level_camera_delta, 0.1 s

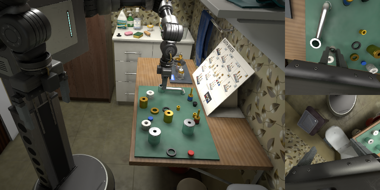R -229 351 416, 0 100 0, 44 0 90, 110. L 136 593 930, -1 100 0, -1 0 -100, 22. Base. Camera 1561, 2 58 82, 100 -4 0

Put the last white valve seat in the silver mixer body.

R500500500 L519499557500500500491 B500500500
